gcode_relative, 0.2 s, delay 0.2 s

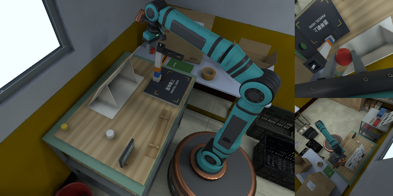R 616 -157 351, 5 -1 -100, 37 93 1, 37. Base. Camera 297 618 959, 25 -58 -78, -90 -43 4

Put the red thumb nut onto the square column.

G91 G1 X-2.8 Y-35.0 Z-10.3 A0.5 B1.6 C3.9 S0.3
